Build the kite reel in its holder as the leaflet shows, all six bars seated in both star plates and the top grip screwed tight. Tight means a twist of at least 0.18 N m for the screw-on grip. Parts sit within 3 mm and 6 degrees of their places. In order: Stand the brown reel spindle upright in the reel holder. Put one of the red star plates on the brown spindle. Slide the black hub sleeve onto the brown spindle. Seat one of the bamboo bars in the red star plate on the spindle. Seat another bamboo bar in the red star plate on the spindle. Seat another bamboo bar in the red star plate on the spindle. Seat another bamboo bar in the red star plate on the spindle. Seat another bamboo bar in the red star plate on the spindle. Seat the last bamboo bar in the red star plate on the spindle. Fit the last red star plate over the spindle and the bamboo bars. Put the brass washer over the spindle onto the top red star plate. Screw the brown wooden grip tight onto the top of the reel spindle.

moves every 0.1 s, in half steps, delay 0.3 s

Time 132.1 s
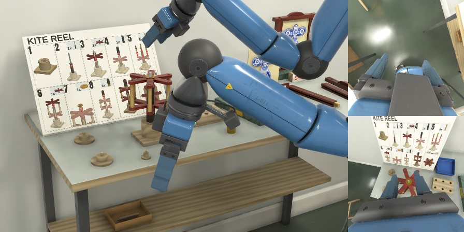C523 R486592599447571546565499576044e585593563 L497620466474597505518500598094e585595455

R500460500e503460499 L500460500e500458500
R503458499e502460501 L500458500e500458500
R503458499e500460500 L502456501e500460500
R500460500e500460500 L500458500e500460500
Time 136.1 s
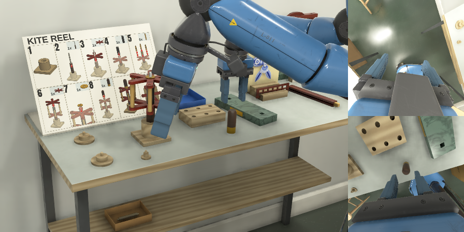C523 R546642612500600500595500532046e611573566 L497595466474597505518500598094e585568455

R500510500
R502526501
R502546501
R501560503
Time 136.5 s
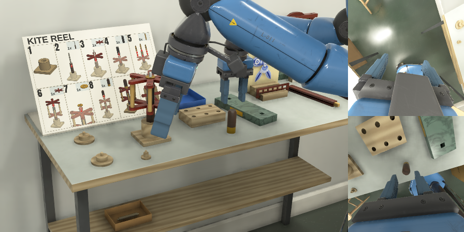C523 R546642612500600500595500532046e611573566 L497595466474597505518500598094e585568455

R499558502
R500548500
R501536498
R500526500
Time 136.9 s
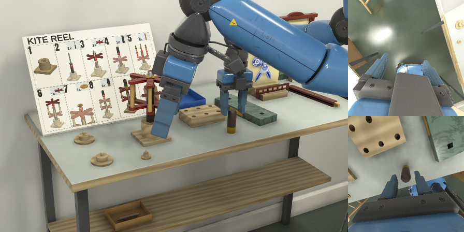C523 R546653612500600500595500532046e609573567 L497595466474597505518500598094e585568455

R500514500
hold
hold
R502498501500500500475
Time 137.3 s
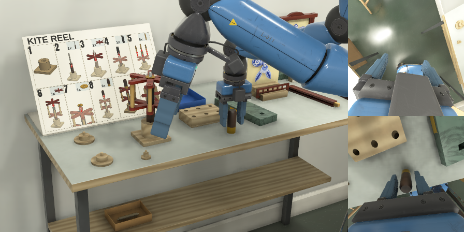C523 R546661612500600500595500532046e607573569 L497595466474597505518500598094e585568455

hold
hold
R501500498
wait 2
R500498500
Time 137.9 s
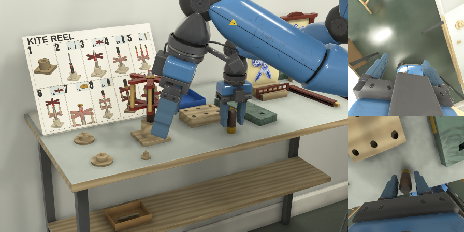C523 R546661612500600500595500532038e607573569 L497595466474597505518500598094e585568455

R500482500500500500493
R495462502500500500504
R477440502500496500500
R459422502500490500500
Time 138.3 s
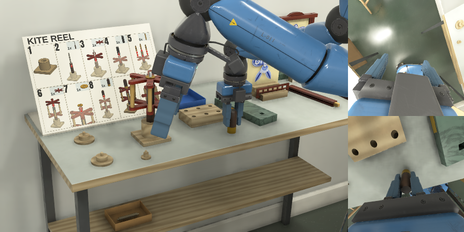C523 R546661612500600500595500532026e607573569 L497595466474597505518500598094e585568455

R445414504500486500500
R437414502498486499500
R432416502499486497500
R433418501501484498500
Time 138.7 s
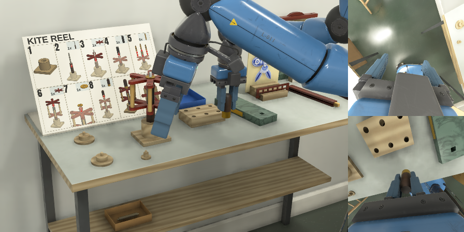C523 R540646612499600501593500537026e606573569 L497595466474597505518500598094e585568455

R431418495500484500500
R428420492499484502500
R426424488500482500500
R423430485498480499500
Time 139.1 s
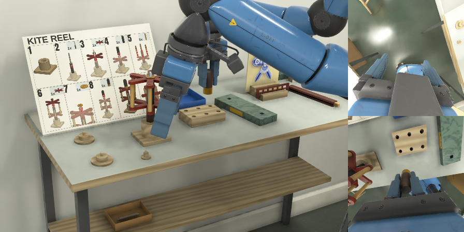C523 R525628613500600501588499548026e596570573 L496595467474597505518500598094e585568455

R417436478500480500500
R414446471500478500500
R413468464499476502500
R417488460499476502500
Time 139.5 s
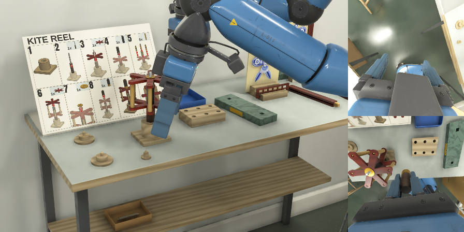C523 R508611610500600500580500560026e582564577 L497595466474597505518500598094e585568455

R435500464500482500500
R456502476499488502500
R479504488499494502500
R495506497
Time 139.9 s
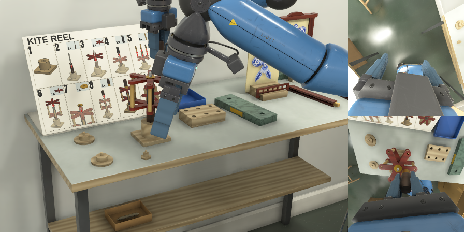C523 R489606602501600500569499573026e566554577 L496595466474597505518500598094e585568455

R502506501
R502504501
hold
R500500500
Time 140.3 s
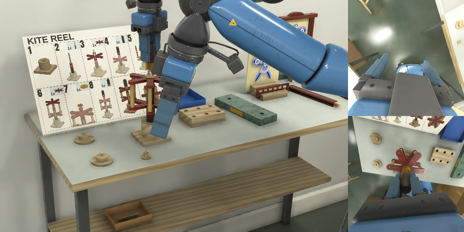C523 R485607600500600500566500575026e561550577 L497595466474597505518500598094e585568455

hold
hold
hold
R500502500502500501500
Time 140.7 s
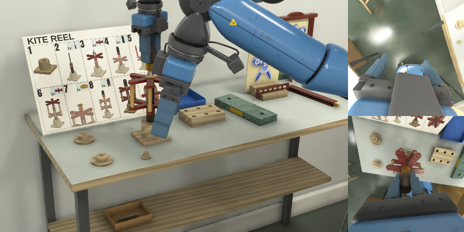C523 R485608600500600500566500575026e562550577 L497595466474597505518500598094e585568455

R500504500
R500506500
R500506500
R500506500
R500506500
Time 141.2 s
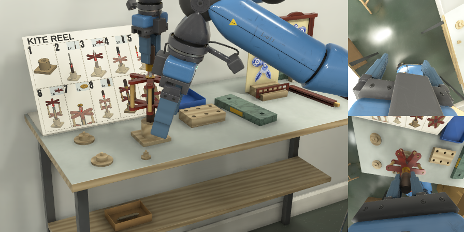C523 R485608600500600501566500575026e562550577 L497595466474597505518500598094e585568455

R500508500
R500508500
R501508498
R501506498
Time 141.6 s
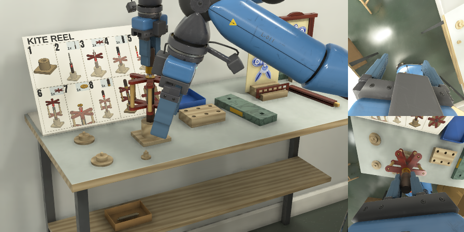C523 R485610600500600501566500575026e562550577 L497595466474597505518500598094e585568455

R500504500
R502504501
hold
R500504500
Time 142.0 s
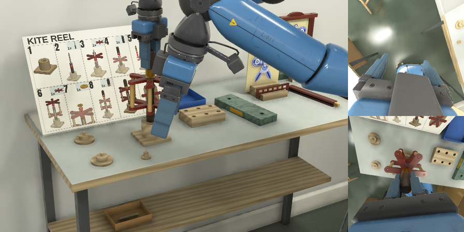C523 R485612600500600501566500575026e562550577 L497595466474597505518500598094e585568455

hold
hold
R500504500500504500500
R500504500499510502500
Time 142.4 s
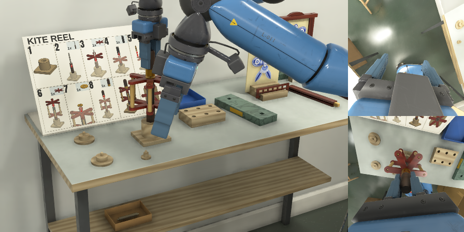C523 R485612600500600501566500575026e562550577 L497595466474597505518500598094e585568455

R502504501501514503500
R500504500502520501500
R500504500500534500500
R500504500500552500500
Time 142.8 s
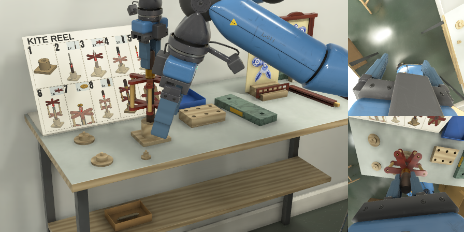C523 R485612600500600500569500572026e562550577 L497595466474597505518500598094e585568455

R500504500499576502500
R500504500499596502500
R500504500499606502500
R500504500499608502500
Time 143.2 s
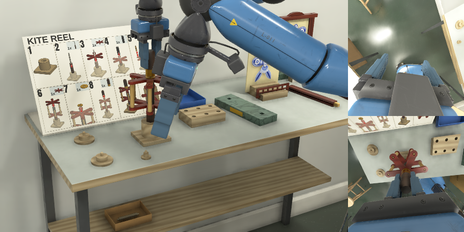C523 R485612600500600501589500546026e562550577 L497595466474597505518500598094e585568455

R498504499499608502500
R498504499499608502500
R498504499499608502500
R498504499499610502500
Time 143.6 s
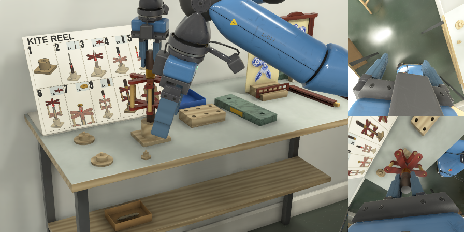C523 R485612600500600501595500469026e562550577 L497595466474597505518500598094e585568455

R500504500499610502500
R500504500498608504500
R500504500501608503500
R498504499499608502500
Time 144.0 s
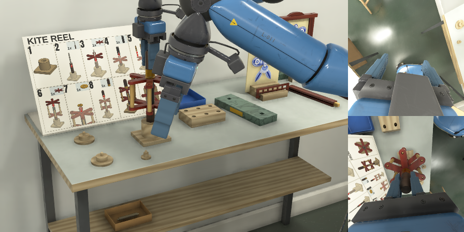C523 R485612600500600501542501409026e561550577 L497595466474597505518500598094e585568455

R499504502499608502500
R499504502499608502500
R500504500499608502500
R498504499499610502500
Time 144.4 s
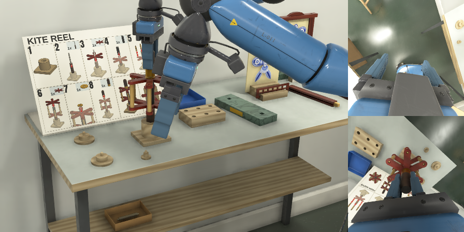C523 R485612600500600501463501407026e562550577 L497595466474597505518500598094e585568455

R498504499499610502500
R500504500499608502500
R500504500501608503500
R500504500499608502500
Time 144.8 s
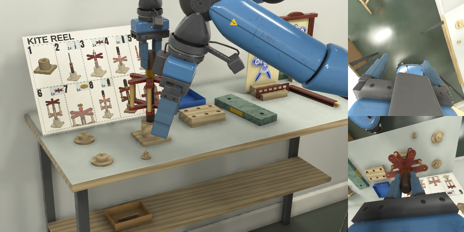C523 R485612600500600501406500465026e562550577 L497595466474597505518500598094e585568455

R499504502499608502500
R499504502499608502500
R498504499501608503500
R498504499501608503500
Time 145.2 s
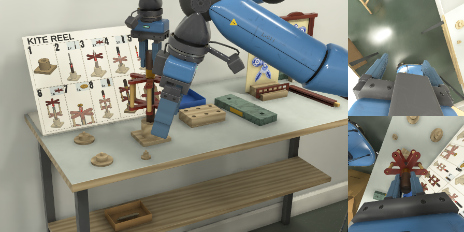C523 R485612600500600501410500544026e562550577 L497595466474597505518500598094e585568455

R500504500501608503500
R499504502499602502500
R499504502499564502500
hold
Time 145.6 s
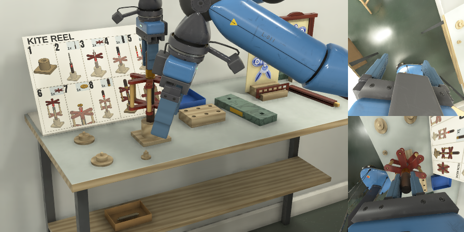C523 R485612600500600501470499596026e561550577 L497595466474597505518500598094e585568455

R500504500501504503500
hold
hold
R500504500500500500515
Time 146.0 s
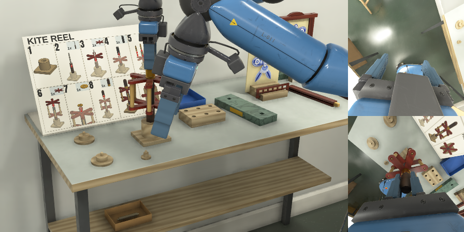C523 R485612600500600500508500600026e561550577 L497595466474597505518500598094e585568455

R500504500500500500507
hold
R500504500
hold
hold
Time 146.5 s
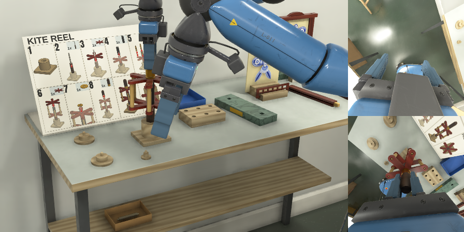C523 R485612600500600501509499600026e562550577 L497595466474597505518500598094e585568455

R500500500500494500503
R500500500500458500500
R500498500502418501500
R500498500502400501500
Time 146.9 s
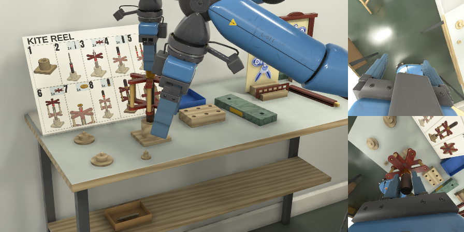C523 R485613600500600501508500600033e562550577 L497595466474597505518500598094e585568455

R500500500500398500500
R500500500501398498500
R502500501501398498500
R503498499500398500500
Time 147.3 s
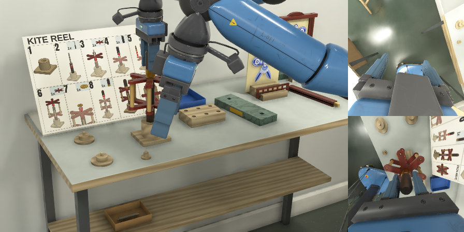C523 R485613600499600501449499586036e562551576 L497595466474597505518500598094e585568455

R500498500500398500500
R500500500501398498500
R500500500501398498500
R500500500500398500500
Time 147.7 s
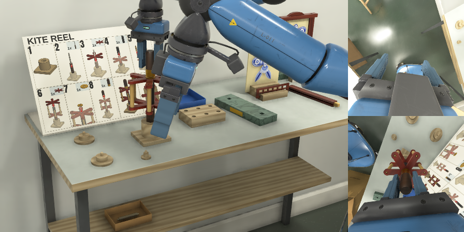C523 R485613600499600501403499526036e562551576 L497595466474597505518500598094e585568455

R500500500500398500500
R503500499500398500500
R501498498501398498500
R500498500501398498500
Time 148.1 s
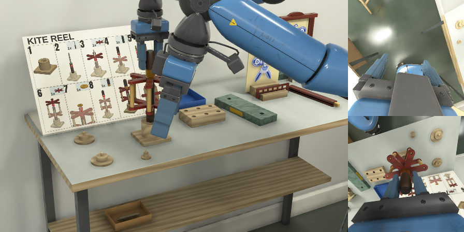C523 R485613600499600501413500450036e562550577 L497595466474597505518500598094e585568455

R500498500500398500500
R502500501500400500500
R500500500502398501500
R500500500502398501500
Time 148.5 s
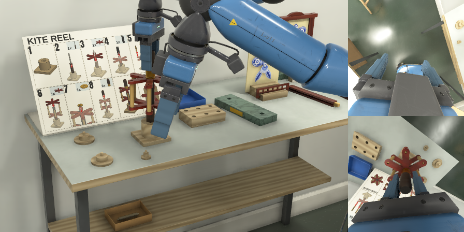C523 R485613600500600500474500403036e562550577 L497595466474597505518500598094e585568455

R500500500501398498500
R500498500501398498500
R500498500500398500500
R503500499500398500500
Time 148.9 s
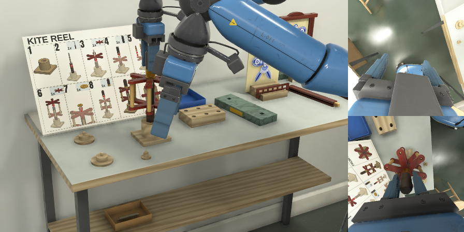C523 R485613600499600501549501413036e562551576 L497595466474597505518500598094e585568455

R502500501502398501500
R500500500502398501500
R500498500501398498500
R500498500501398498500
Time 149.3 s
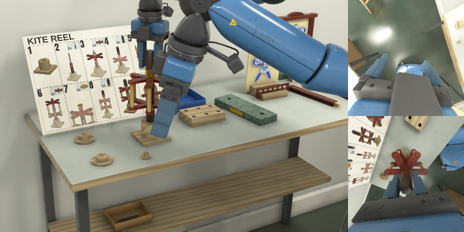C523 R485613600499600500596501473036e562550577 L497595466474597505518500598094e585568455

R500500500500398500497
R500500500500398500500
R500500500500406500485
R500498500500440500500
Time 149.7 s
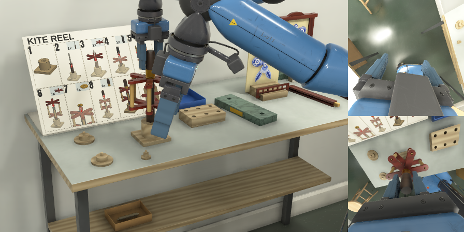C523 R485613600500600501587500549036e562550577 L497595466474597505518500598094e585568455

R501498498500476500500
hold
R500498500500500500493
R500498500500502500504
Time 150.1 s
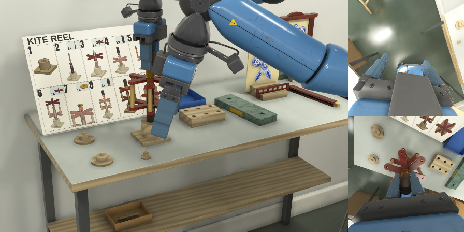C523 R485613600500600500548500588027e562550577 L497595466474597505518500598094e585568455

hold
hold
hold
hold
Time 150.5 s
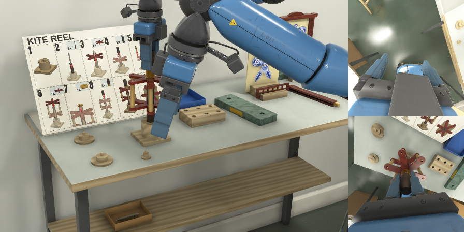C523 R485613600500600500548500588026e562550577 L497595466474597505518500598094e585568455

R502498501500542500500
R502498501500586500500
R500500500500602500500
R501500498500602500500
R501500498499602502500
R501500498499602502500
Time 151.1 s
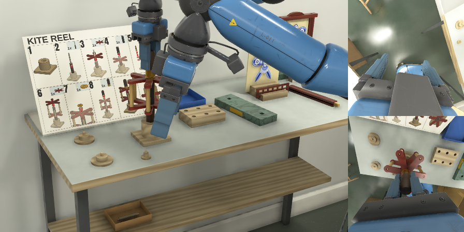C523 R485613600500600500573500568026e562550577 L497595466474597505518500598094e585568455

R498500499499602502500
R498500499499602502500
R498500499499602502500
R498500499499602502500
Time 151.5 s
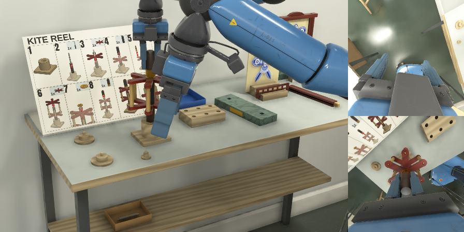C523 R485613600500600501600500497026e562550577 L497595467474597505518500598094e585568455

R498500499499602502500
R498500499498602504500
R498500499500602504500
R497500501501602503500
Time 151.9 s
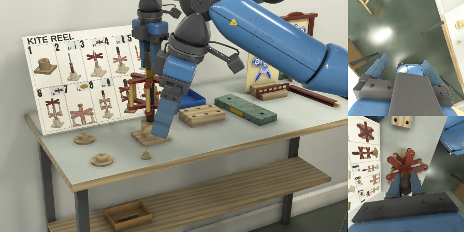C523 R485613600501600501569500427026e561550577 L497595466474597505518500598094e585568455

R497500501499604502500
R499500502499604502500
R500500500501602503500
R500500500501602503500
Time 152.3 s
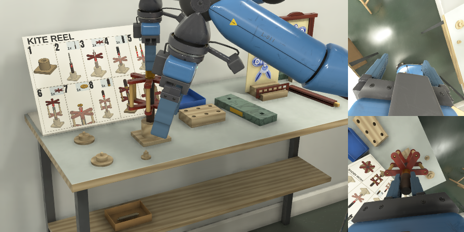C523 R485613600500600501498501400026e562550577 L497595466474597505518500598094e585568455

R500500500499602502500
R499500502499602502500
R497500501501602503500
R498500499501602503500
